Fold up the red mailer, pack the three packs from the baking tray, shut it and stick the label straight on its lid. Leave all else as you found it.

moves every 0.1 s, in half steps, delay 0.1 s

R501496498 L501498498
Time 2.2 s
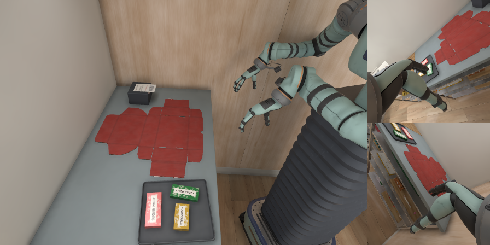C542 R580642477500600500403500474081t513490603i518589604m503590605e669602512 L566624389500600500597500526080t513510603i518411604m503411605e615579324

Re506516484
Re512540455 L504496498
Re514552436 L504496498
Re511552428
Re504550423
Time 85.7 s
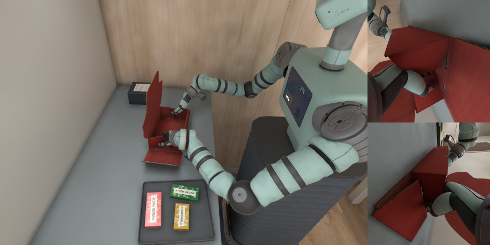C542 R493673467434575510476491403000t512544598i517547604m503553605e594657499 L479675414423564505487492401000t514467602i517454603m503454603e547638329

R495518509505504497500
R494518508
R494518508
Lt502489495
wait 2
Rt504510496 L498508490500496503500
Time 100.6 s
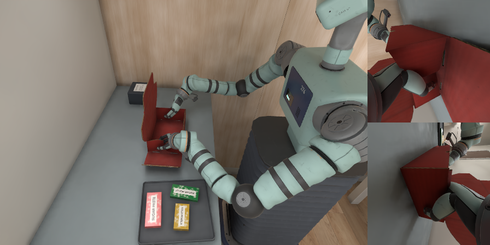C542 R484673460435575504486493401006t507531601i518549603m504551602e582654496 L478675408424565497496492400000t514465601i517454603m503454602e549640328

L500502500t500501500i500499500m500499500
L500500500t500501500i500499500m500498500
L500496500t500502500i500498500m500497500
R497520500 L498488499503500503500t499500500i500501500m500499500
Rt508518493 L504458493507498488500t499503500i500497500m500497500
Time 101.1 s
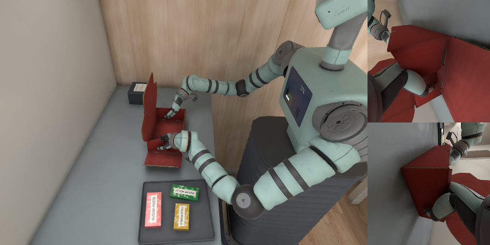C542 R484673460435576504486493401004t507532600i518547603m504550602e582654496 L478674408423564498496492400003t514468601i517451603m503452602e550640327

L507426485513496472500t499512502i500490501m500489502
L508414481515492463500t499517503i500485502m500485503e473452473
L508420478516488462500t499507502i501495501m500494502
L503440469521474463500t499508502i501494501m500494502
L498460459525458464500t500508501i501493500m500492501
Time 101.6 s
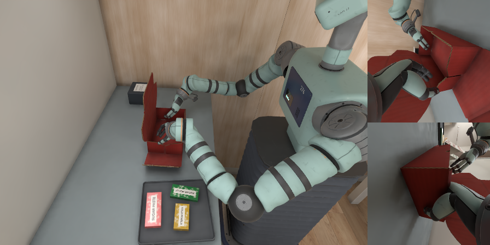C542 R484673460435576504486493401004t507532601i518547603m504550602e582654497 L481656403443582502505505400027t513480604i517441605m503441605e545631321

L497472453527448465500i500492500
L499478452525444466500t500501500i500499500m500499500
L496488452524442468500t500503500i500497500m500498500
L494496454523440470500t500504500i500496500m500497500
L496500455519440471500i500496500
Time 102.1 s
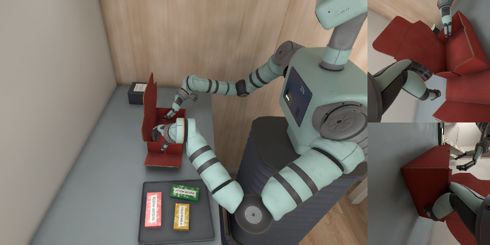C542 R484673460435576504486493401004t507532601i518547603m504550602e582654497 L482651390471596502556519420040t513487605i518434605m503434606e548631314

L497504453519440471500
L496504455519440471500
L496504455519438471500
L497504453519438471500
L497502456517444473500
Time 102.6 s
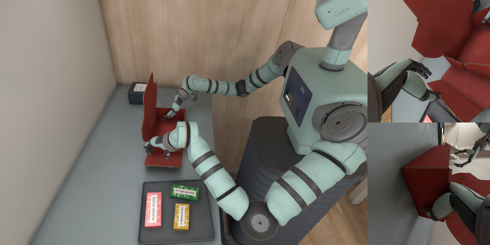C542 R484673460435576504486493401004t507532601i518547603m504550602e582654497 L482652378495599511594509468047t513491605i518431605m503431605e551633311

L498502475510466482500
L498502493502488494500
Ri499489496
hold
hold
Ri500489495
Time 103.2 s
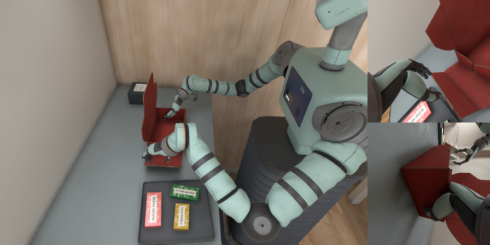C542 R484673460435576504486493401004t507532601i517547603m504550602e582654497 L483652373502598517599500489047t513491605i518431605m503431605e552633310

L496500502
hold
hold
L497500500
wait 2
L500508487510488506500t500501500i500499500m500499500
L501518474523476514500
L502522470527472517500
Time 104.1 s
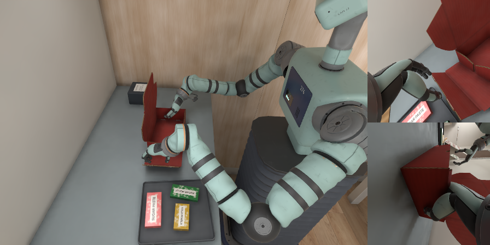C542 R484673460435576504486493401004t507532601i517547603m504550602e582654497 L482653372499598520600502492047t513491605i518431605m503431605e554634309

L502528473528474516500
L500540487534482510500
L499550502540492502500
L500558513540498499500
L499560520537500500500
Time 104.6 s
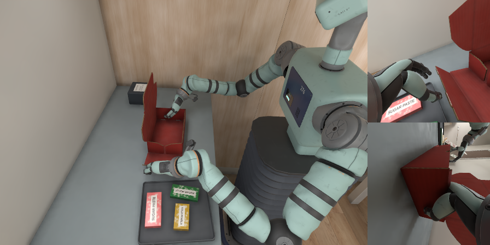C542 R484673460435576504486493401004t507532601i517547603m504550602e582654497 L483662368484587547598511514048t513491605i518430605m503430605e569646306

L500558534531500497500
L501552545524500496500
L501536543513500500500
L500518534502500501500
L500502528493500499500
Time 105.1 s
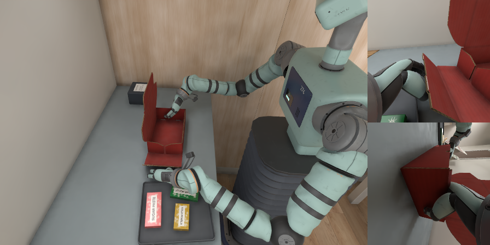C542 R484673460435576504486493401004t507532601i517547603m504550602e582654497 L483676377485572568599506516048t513491605i518430605m503430605e575654312

L499490523487500500500
L498480522483500502500
L499472520477500502500
L499470523473498501500
L498470524470498501500t503501500
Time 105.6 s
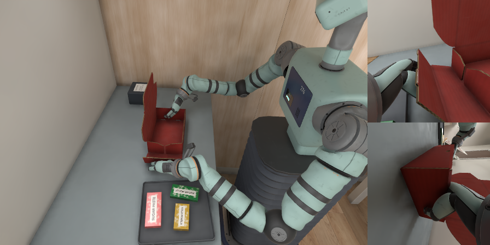C542 R484673460435576504486493401004t507532601i517547603m504550602e582654497 L484673383484580558599509514048t510491604i518430605m503430605e572654317

L498470530465500505500t505501500
L499472533463502510500t505504500i500497500m500497500
L501478527472504524500t505507500i500494500m500495500
L505484522482508537500t505507500i500493500
L505488519485510542500t504506500i500494500
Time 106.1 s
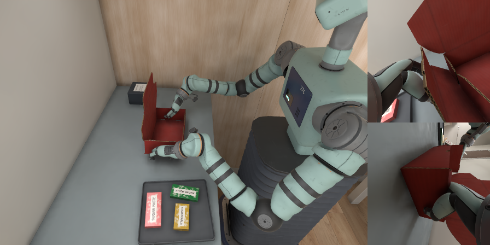C542 R484673460435576504486493401004t507532601i517547603m504550602e582654497 L484666388476591533597523509053t512493604i518428605m503427605e566653324

L503488518488510542500t503504500
L503488518488512542500
L503488518488514539500t501505500i500496500m500496500
L499490520491526529500t501506500i501496500e493484468
L498492522493538518500t500504500e472462453
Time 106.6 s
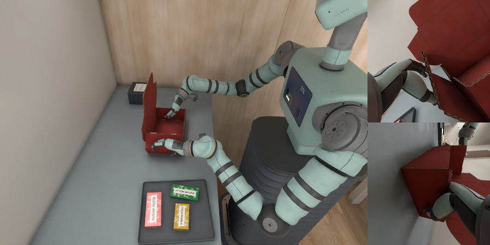C542 R484673460435576504486493401004t507532601i517547603m504550602e582654497 L484662393445579526581558495065t515500604i517421605m503424605e571656322

L495492522494542510500t498499500e460450451
L494492523494544508500e455442454
L494490523494546508500t498497500
L493490520495542506500i501501500
L495494512497528503500t499499500i501502500
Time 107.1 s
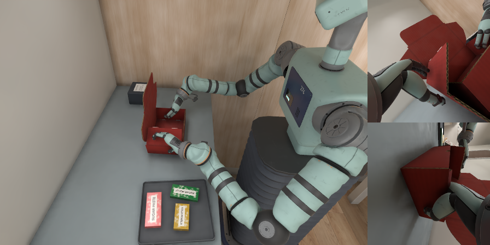C542 R484673460435576504486493401004t507532601i517547603m504550602e582654497 L484660400449575542565566462069t514502604i518418605m503421605e561643310

hold
Li500502500
hold
Li500502500
Le511518509
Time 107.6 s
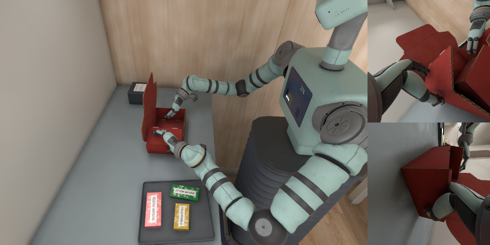C542 R484673460435576504486493401004t507532601i517547603m504550602e582654497 L484659401453574547559567454068t513501604i518420605m503421605e557637308

Li500502500e526540519
Le532550527
Le536550532
Le538550539
Le540550549
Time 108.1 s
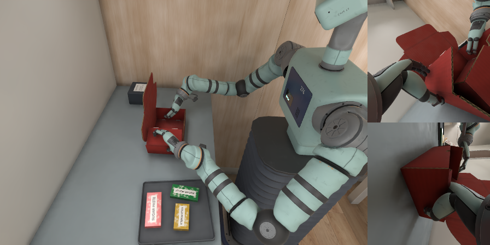C542 R484673460435576504486493401004t507532601i517547603m504550602e582654497 L484659401453575547559566454067t513501604i517421605m503421605e564647313

Le541552557
L497500503e543550570
Li501500500e547546584
Le547538594
Le532524568
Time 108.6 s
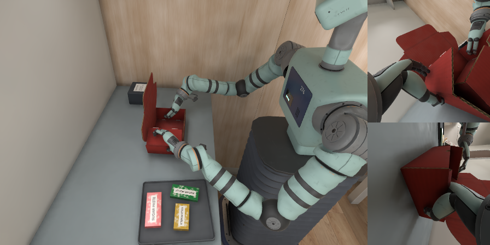C542 R484673460435576504486493401004t507532601i517547603m504550602e582654497 L484659401453574548559567454067t512501604i518421605m503421605e575660330

hold
L497502500
Li500500501
hold
hold
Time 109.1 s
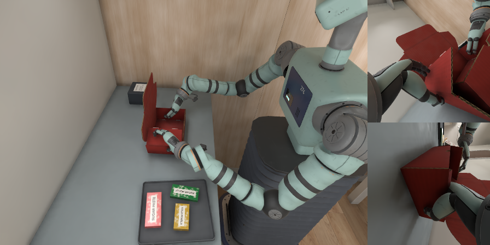C542 R484673460435576504486493401004t507532601i517547603m504550602e582654497 L484659401453574547559567454067t512501604i518420605m503421605e579663338

L494500513490516497500t500495500i500504500m500505500e463482469
L492500522482530493500i500503500e432462451
Rt508522491i499485494m500496499 L489502522476534488500i500503500e424452463
L488506524472532484500t500499500i500501500m501500500
L489506525470530483500t501489500i500507500m500503499
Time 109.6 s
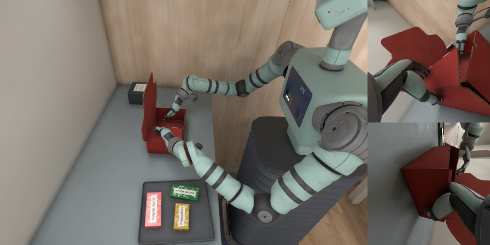C542 R484673460435576505486494401004t507532601i515547603m503550602e582654497 L483660405467583544551555434060t512497604i518423606m503426605e568656331

L489506522472528484500t501479499i500513500m500507499
L491504514483518489500t501478498i500513500m500508499
Lt501484499i500508500
L498498506t502489499i500501499
L498500506500500500500t502494500i500498500m500501501
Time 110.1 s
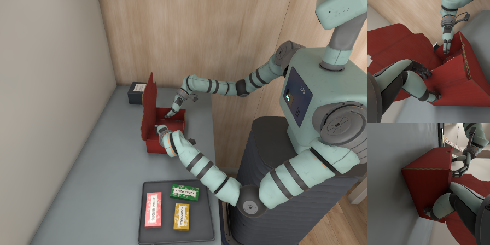C542 R484673460435576504486494401004t506531601i514546603m503549602e582654497 L482661408482592534543539419045t511490605i518434606m503431604e554646331

L498502506497502500500t502495500i500497500
L496504507486506504500t502496500i500497500m500500501
L495506509475512508500t502498500m500499500
L495506509470514508500t501500500i500498500m500498500
L495508509468514510500
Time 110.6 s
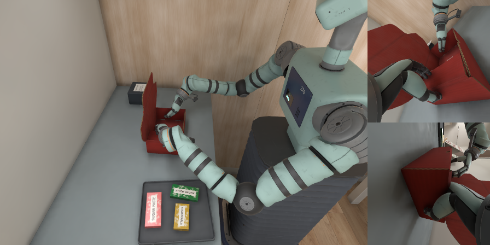C542 R484673460435576505486494401004t506531601i514546603m503549602e582654497 L482662408480595523536529411048t513492605i518431605m503431605e552644332

L496510507468514510500
L495510506468516510500i500503500m500502501
L495514503470516508500i500505500m500505501
L492518501471516510500i500507500m500507500
L488520498475514511500t500495500i500502500m500501500
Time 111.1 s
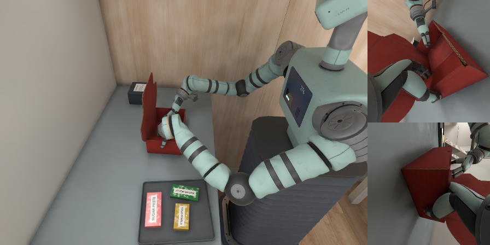C542 R484673460435576505486494401003t506531601i514546603m503549602e582654497 L481665409472596498521504402046t513492605i518433605m503433606e545637335

L488520495481514513500t500493499i500502499m500500499
L490518494492516516500t500491499i500503499m500501499
L490516494500516518500t500493499m500503499
L491516492505514519500t500495500i500504500m500503500
L492516491508514522500t500496500i500504500m500503500
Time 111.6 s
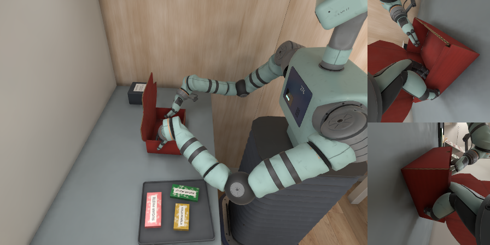C542 R484673460435576505486494401003t506532601i514546603m503549602e582654497 L478670407457590494507497400034t513483604i518437605m503436604e545637336

L495516491511512527500t500496500i500505500m500503500
L496514492513508529500i500505500m500503500
L498510493510506519500t500497500m500503500
L498508496505502509500t500497499i500505499
L497506497503500505500t500497499i500506499
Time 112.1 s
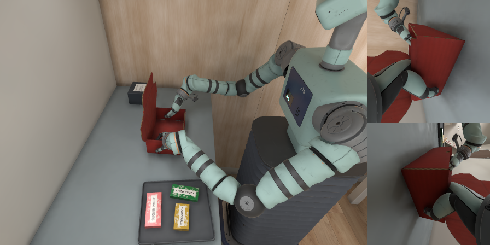C542 R484673460435576505486494401003t506532601i514546603m503549602e582654497 L478672406439579506497506400027t513479604i518438605m503440605e552644330

L497504497502502504500t500496499i500506499m500502500
L495504496502502504500t500494499i500508499m500504499
L495504496502500504500t500494499i500509499
L495504496502500504500t501493498i499510498m500504499
L495506496t501492498i499511498m500504499
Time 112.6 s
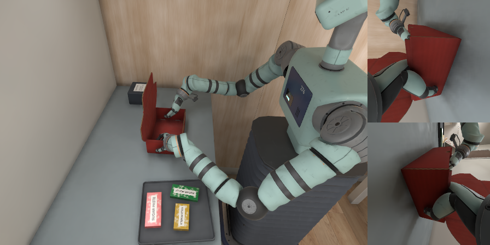C542 R484673460435576505486494401003t506532601i514546603m503549602e582654497 L478672406435576509496508400022t513476603i518440605m503442604e554645329

L497506495502500501500t501491498i499511498m500505499
L497508495t501490498i500512498
L495510493t501489497i500512497
L495514493t502487496i500514496m501506498
L495516493497500500500t502486495i499514496m501507498
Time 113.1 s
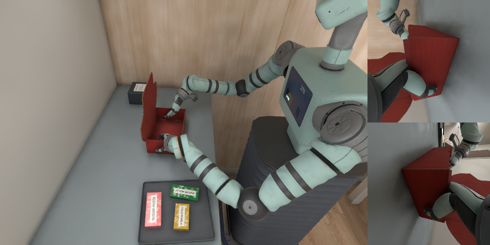C542 R484673460435576505486494401003t506532601i514546603m503549602e582654496 L478673406435575510496509400018t512474603i518442605m503444605e555646328

L495518493t503485495i499514496
L495518493499500502500t503484495i499514496
L495520493t503483494i500514495m500506498
L495520493500500503500
L494522495t504481493i500515495m500507498
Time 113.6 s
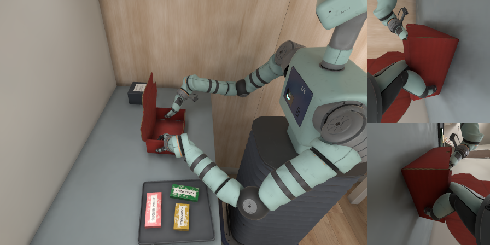C542 R484673460435576505485494401003t506532601i514547603m503549602e582654496 L478673405435576507498507400013t511473603i518446604m504446604e554645329

L495522496500502503500
Lt504479492i499515495m500507498
Lt505478491i499515494m500507497
Lt505477491i499516494m500507497
Lt505476490m500507497
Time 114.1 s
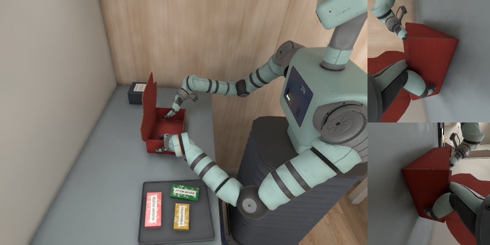C542 R484673460435576505485494401003t506532601i514547603m503549602e582654496 L478673405436577505499505400010t511472603i519450604m503449604e554645329

L495520496
hold
hold
R494520501502496501500t509520492i503487494m500498499 L496522499502502504500t505478491i497513494
R494522501503492503500t509515495i503490496m500499500 L496522499500502503500t504482493i497510495m501504498
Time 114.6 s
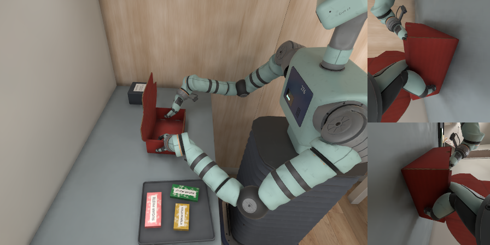C542 R484673460435576505486494401004t506532601i514547603m503549602e582654496 L478673405436576504499505400008t511471603i520451604m503450604e554646329

R494524501503496503500t508512496i502492497m500500501 L496524499499502504500t504486495i498508497m501503499
R494526501504500501500t508511497i500494498m500501501 L494526501499500504500t504488496i500507497m501502499
R494528501504500501500t507509498i499495498 L494526501499500504500t504490497i500506498m500501499
R494528501503500503500t507508498m500501500 L494528501499500504500t504491498i500504499m500501500
R494526501503502503500t506508498i500496499 L494528501499500504500t504492498
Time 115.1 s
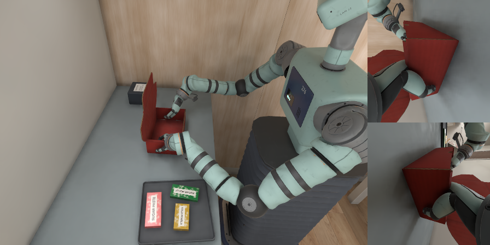C542 R484674460436576507486498401006t508530603i517546604m503550603e581653496 L478674405436577501502502400007t510471603i518452604m504451603e554646331

R496526502m500501501 L494528501499500504500t504492498i500501499
R496526502502500504500t505507498i500497499m500501501 Lt504493498m500499500
R493526502503502503500t504506499i500498499 L494524501499500507500t503494499
Rt501502500i500499500m500500499 L493524502498500506500t501498500i500500501m500499500
R495524503503500505500t500501500i500499500m500498499 Lt503500501i500495502m500499501
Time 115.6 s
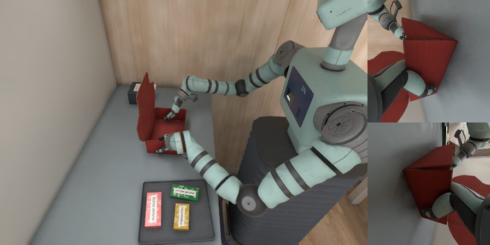C542 R484674460437577510484500401007t509529603i517547604m503551604e581653496 L478675405437577498503500400007t510472603i518453603m504450604e554646332

R495524503m500497499 L493524502499500507500t504495500i500498501m500500501
R493524502502502507500i500499500 L493524499t503500501i500496501m500498501
Rm500499500 L493524499498498506500t503500501
R495524503502500507500
R495524503503500505500i500499499
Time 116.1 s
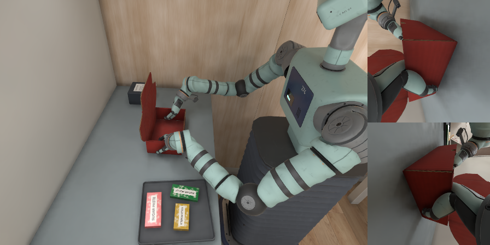C542 R484675460438577512483502401007t508528603i518547605m503549603e581653496 L478675405437578496504499400013t512474605i518449605m504448605e554646333

Rt501503499 L492524501498498509500
hold
R492524504501502508500 Lt501499499
Rt501504499
hold
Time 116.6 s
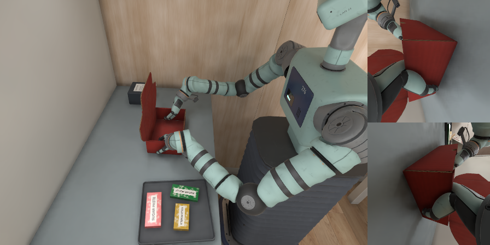C542 R484675460438577513482503402007t508528603i518547604m503549603e580653495 L478675405437578496504498400013t513474605i518449605m504448605e554646333

R493522502t505499501i500504501m500501502 L493522499t500499499i500501500m500502500
R495516503t505498501m500499502 L493516499t499500500i500504500m500504500
R495508503t505498501 L492508501m500504500
R493502502i500502501m500496501 L493504499t499501500i500504500m500505500
R496498502t501500500m501500500 L496500499i500504500m500505500
R506500492t500505499i500498499m500499499 L506500492499498504500i500504500m500501500e515512497
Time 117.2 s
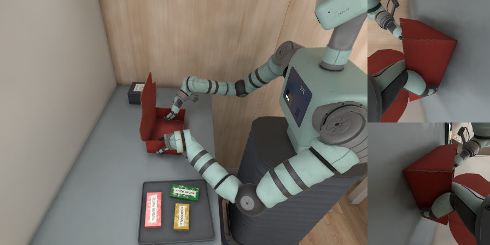C542 R484675460438577513483503402011t513526604i518551605m503548606e581653496 L478675405436577496504498400010t513475604i518452605m504452605e554647332

R518500484t500509498i500494498m500498498 L517500483i500505500m500499499
R526500478500500503500t501510497i500494498m500496498 L525500476t501496499i500502499m500502498
R526500478t501506498i500497499m500497499e522516487 L525502476m500503499
R518500484t500501500i500501501m500499500 L516502484t500499500i500500499m500501500
Rt500498500i500503500m500501500 L508502494t500502501i500499500m500499501
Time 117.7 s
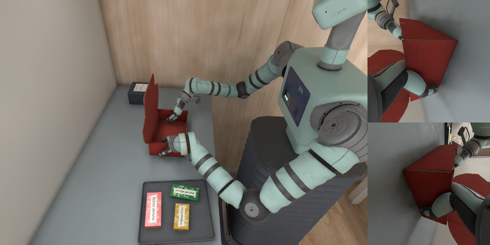C542 R488674456437576513483503402006t513529603i518548604m503548605e584656495 L481675401435576495505498400008t513474604i518454606m504452605e559649328

Rt500497500i500504500m500502500 Lt500504500i500499500m500498500
Rt500497500i500504500m500503500 Lt500504500i500498500m500498500
Rt500497500i500504501m500503500 Lt500504500i500497500m500497500
Rt500496501i500504501m500504500 Lt500506500i500493500m500493500
Rt500496500 Lt500506500i500491500m500492500
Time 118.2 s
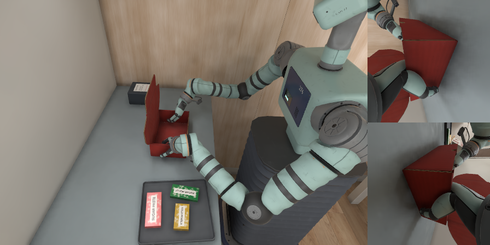C542 R488674456436576513483503402014t513525604i518552605m503551605e585656494 L482675401435576495505498400014t513478604i518451605m504450606e559649328

Rt500496500i500502500 Lt500506500
Lm500497500
hold
R502500501 L500500500
R502498501 L500498500t500501501
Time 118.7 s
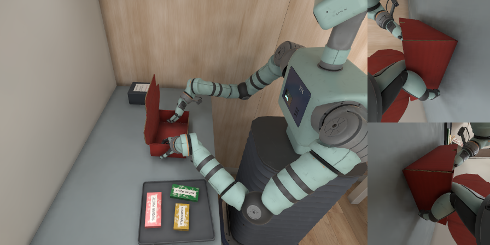C542 R488674456436576513483503402022t512520604i518555605m503554605e585656494 L482675401435576495505497400030t512485604i518442605m504442606e559649328

R500494500t500501500 L500494500t500500501
R500484500499500502500t500497500i500503500m500505500 L503484500t501505501i500495500m500495500
R504454501492500494500t501491500i500509500m500511499 L508456499505502494500t501508500i500493500m500493500
R507426501487498484500t501489501m500510500 L514432496508502484500t501508499
R510422506484500482500t500493501 L516426487512500479500t500503500
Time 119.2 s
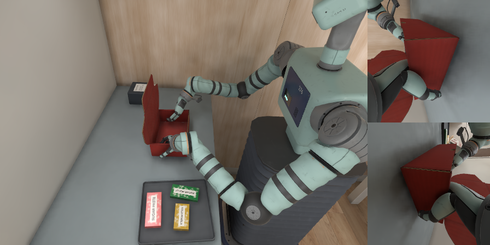C542 R488670456438577511483501401028t512518604i518558605m503559605e583655496 L483670401436577496504499400038t513489605i518439605m504439606e558648327

R514430514484508482500t500499500e475470526 L517430483514496477500i500496500m500496500
R524446528481520482500t500497500i500507500m500506500e499484526 L520444467513484475500t500504500i500491500m500491500
R535460542479530482500t500491500i500512500m500511500e525494529 L523458451514474470500t500505500i500490500m500490500
R541470550479538485500t500489500i500513500m500512500 L524468440516466469500t500504500
R543474554479542485500 L524474434516460469500t500501500i500497500
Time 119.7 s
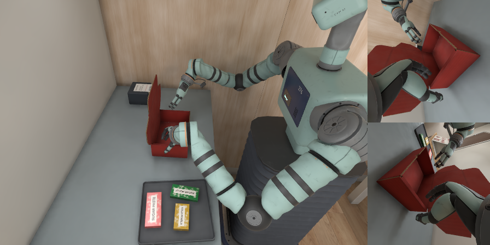C542 R494654462453588504469488406049t513509605i518570605m503570605e581648505 L488655394455589501516509402054t513495605i518428606m504429606e555642319

R543478557479542485500 L515484432515456473500t500504500i500495500m500495500e521500465
R539480553480538486500 L505494431512454476500e522504471
R524486530488524490500 L492506431511450481500e522506477
R508494509 L482514431507444485500
L478518430505442488500
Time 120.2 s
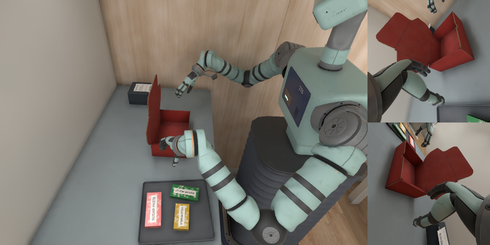C542 R504649475466594502438479425065t513500604i518578605m503578605e593647512 L491652375477597500557513419066t513500605i518422606m504422606e561642310

L477520431506444490500
L477520431506444490500
L478518430505444488500
R503498500 L480518431505442488500
L478518430506442490500e504510511
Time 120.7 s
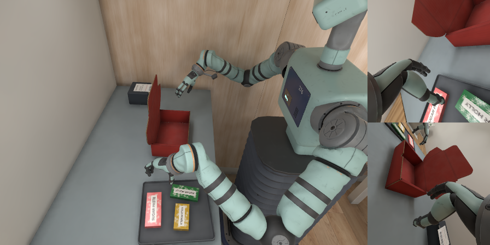C542 R504649475466594502437479425065t513500604i518578605m503578605e592647512 L485658356490599497592508461066t513501605i518421606m504421606e565644307

L477520431505444491500
L480518436503448490500
L489510460501466493500
hold
L501496498
